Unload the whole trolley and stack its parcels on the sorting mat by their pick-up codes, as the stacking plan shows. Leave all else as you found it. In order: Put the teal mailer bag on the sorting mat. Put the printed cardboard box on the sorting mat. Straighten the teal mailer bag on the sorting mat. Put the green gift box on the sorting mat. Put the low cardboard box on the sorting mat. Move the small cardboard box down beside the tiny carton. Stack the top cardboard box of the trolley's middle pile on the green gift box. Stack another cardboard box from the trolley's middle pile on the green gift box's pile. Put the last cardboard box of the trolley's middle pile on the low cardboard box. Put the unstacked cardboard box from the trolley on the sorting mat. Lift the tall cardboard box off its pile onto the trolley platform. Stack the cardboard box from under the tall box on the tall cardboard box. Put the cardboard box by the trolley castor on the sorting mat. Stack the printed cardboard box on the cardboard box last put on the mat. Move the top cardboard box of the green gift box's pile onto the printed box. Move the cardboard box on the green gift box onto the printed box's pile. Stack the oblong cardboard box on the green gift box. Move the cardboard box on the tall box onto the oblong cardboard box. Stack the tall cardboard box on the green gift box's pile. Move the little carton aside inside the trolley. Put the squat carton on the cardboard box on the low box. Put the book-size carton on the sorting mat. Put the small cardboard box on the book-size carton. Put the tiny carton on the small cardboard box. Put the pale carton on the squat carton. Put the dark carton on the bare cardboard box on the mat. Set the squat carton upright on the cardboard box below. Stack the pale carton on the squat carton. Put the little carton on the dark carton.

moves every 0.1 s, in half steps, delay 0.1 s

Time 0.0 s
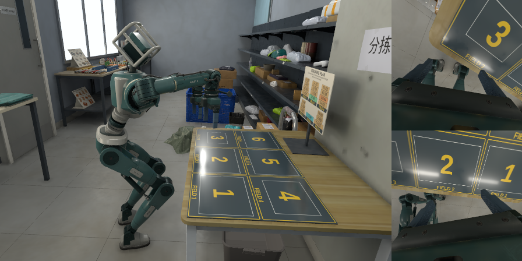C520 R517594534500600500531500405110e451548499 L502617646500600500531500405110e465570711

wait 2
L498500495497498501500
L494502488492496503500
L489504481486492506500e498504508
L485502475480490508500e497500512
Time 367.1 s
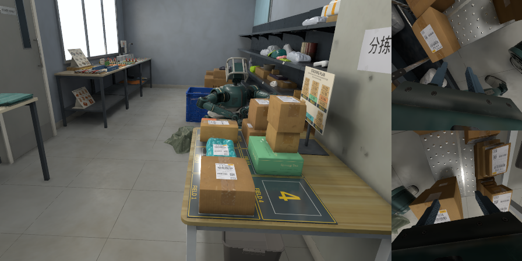C520 R589705754497600500507500400084e521626769 L629704803525596487427528563044e681622828

B505509555
B504507544
B503505532
B502503517
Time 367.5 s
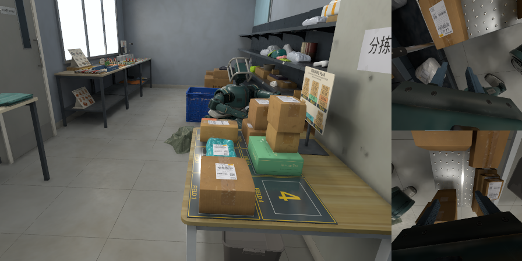C520 R611705754497600499521500402084e541626760 L643704808527596490419528552044e692622841

hold
hold
hold
hold
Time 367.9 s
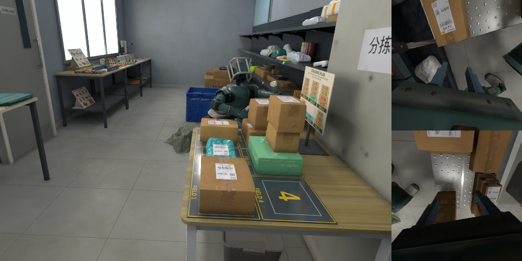C520 R612705754497600499522500402084e542626759 L644704809527596491419528551044e692622842

hold
R507508495500496500493 L506510496500496500500
R516520485500490500500 L512520493499490497500
R525534476500484500500 L521534488497484496500
R534544467500476500497 L527546484497478496500
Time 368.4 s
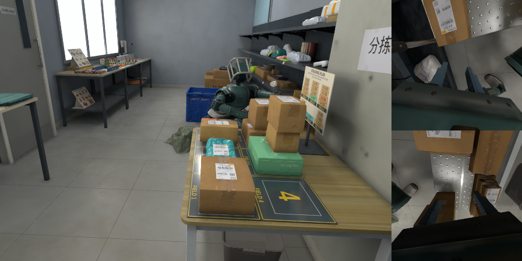C520 R614708752497600499527500404077e546627758 L646707808528595491417529547044e692625842

R543554461500472500500 L534558481497472496500
R548560456498470499500 L537564478496468494500
R549564455498468499500 L538566476496468494500
R549562455500466500500 L538564476496468494500e487540496
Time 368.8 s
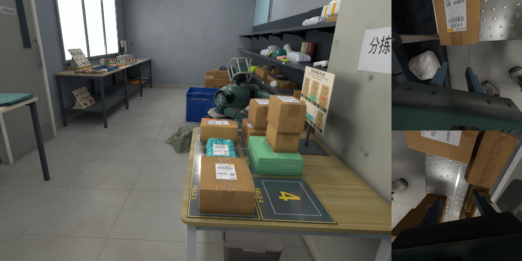C520 R622718745497600499544500410074e556632757 L652718804532594495410532530044e691632841

R545558457500470500500 L536558480496470494500
R540550464499474497500e558530508 L528550483495476496500
R531536473499480497500 L522538486497482496500
R520524481498488499500 L516526490499488497500
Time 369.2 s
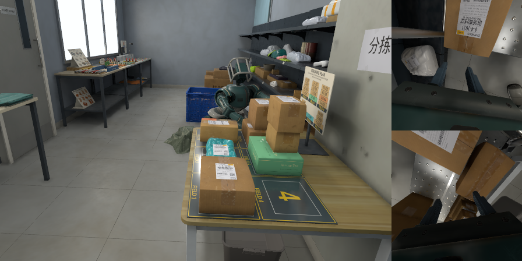C520 R633732735497600499565501424074e573642759 L660732799537593501407537507044e687642840

R509512491498494499500 L508512497
hold
hold
R500500500
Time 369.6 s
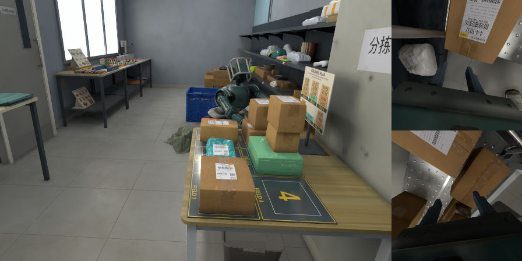C520 R635734734498600498568500427074e574643759 L662734798538593502407538504044e687644840

hold
R496500505500504500500 L503500499500502500500
R491498509500508500500 L505498498500506500500
R486498511500510500500 L507498499500510500500
R482498514500512500500 L509498500500512500500
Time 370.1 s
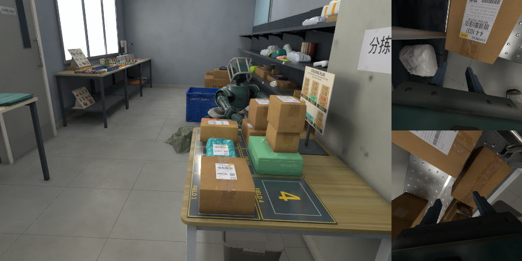C520 R633734735498600498565500424074e572642759 L663734797538593501408538507044e688643841

R485498513500512500500 L508498502500510500500
R489498510500508500500 L506498501500508500500
R493500505500504500500 L503500499500506500500
hold
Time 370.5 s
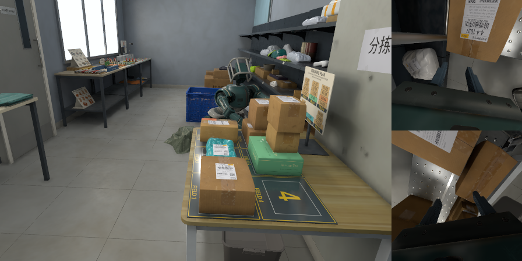C520 R630734738497600498560500420074e569641758 L664734798538593498408538513044e689642841

L500500500
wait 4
R498500499
hold
hold
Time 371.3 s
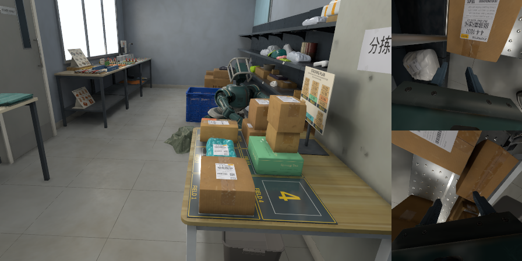C520 R630734737498600498559500420074e569641758 L664734798538593498408538514044e689642841

hold
B498498500
B493492500
B486484499
B480477499
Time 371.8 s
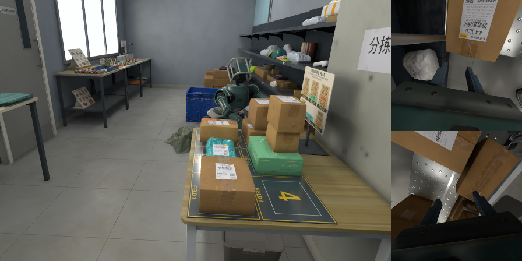C520 R627734738497600498559500420074e564641759 L661734798538593498408538514044e685642841

B476472500
B474470500
B475471500
B479476499
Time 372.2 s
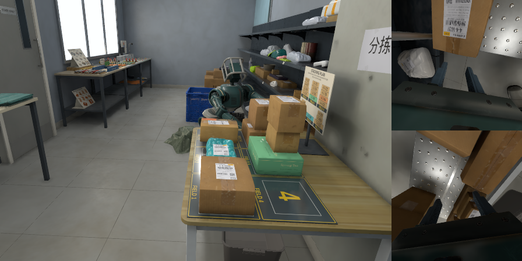C520 R610734738498600498559500419074e547641759 L645734798538593498408538514044e668642842

B485483500
B492491500
B502500504
B514510515
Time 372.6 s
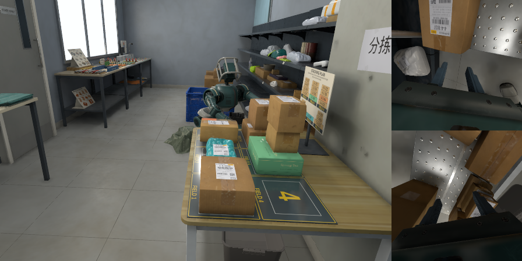C520 R602734738498600498559500419074e541641759 L636734798538592498409538514044e662642842

B526519529
B532523537
B530520534
B519512522
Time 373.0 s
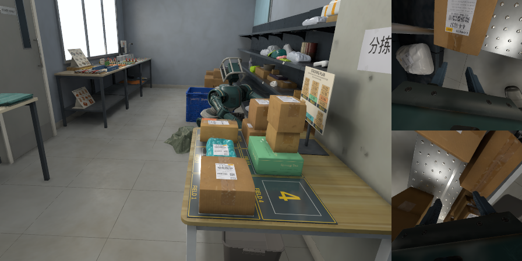C520 R624734738498600498565500424074e561641755 L654734801538593501408538507044e675642846

hold
hold
hold
hold
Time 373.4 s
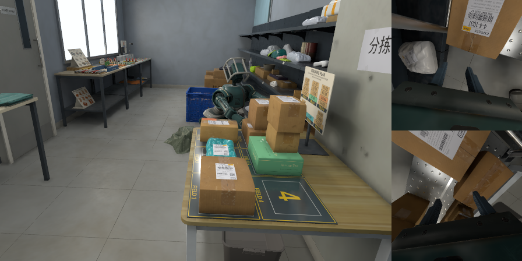C520 R635734738498600498568500427074e571641752 L662734802538593502407538504044e682642848

hold
hold
R506514501 L504514500
R512532503 L510532498
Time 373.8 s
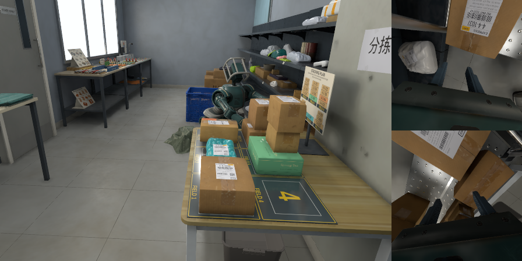C520 R634734738498600498568500427074e571641753 L662734802538593502407538504044e682642848

R517554506 L512554497
R521568503 L512568497
R520578505 L512578499e481568511
R516576503 L512578499e478570514
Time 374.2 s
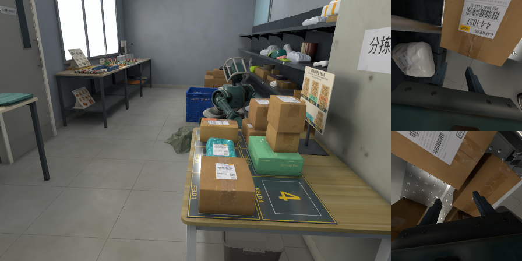C520 R638747739498600498568500427074e577649756 L664747801538593503407538504044e680650849

R508560502 L506562501e481556513
R505542503 L503542499e483542512
R510520511 L498520490e483526503
R516506523 L494506480
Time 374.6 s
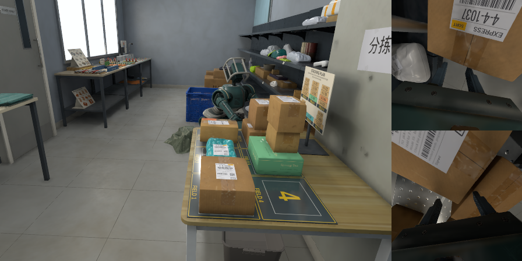C520 R640758740498600498568500427074e584658762 L666759801538593503407537503044e675662852

R516500527 L492500474500500500500
R516500526 L494498475
R517498528 L495498473
R519498538 L494498471
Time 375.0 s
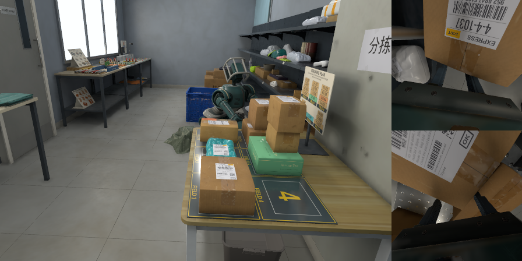C520 R643759743497600496566499425078e586659763 L665759797538593504407537505043e671665850

R518498540 L494498471
hold
hold
R518496540506488496473 L495494473
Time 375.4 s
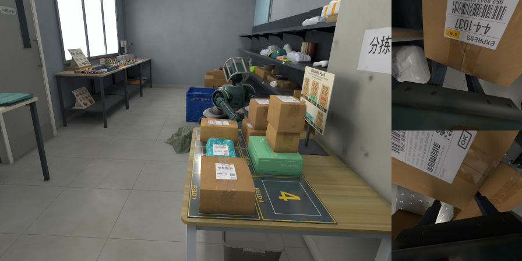C520 R643759743496600495564499423080e587659763 L665759797538593504407538505043e670665850

R517490539 L495490473
R517486539 L495484473
R517482539 L496478471
R517484539 L494474471
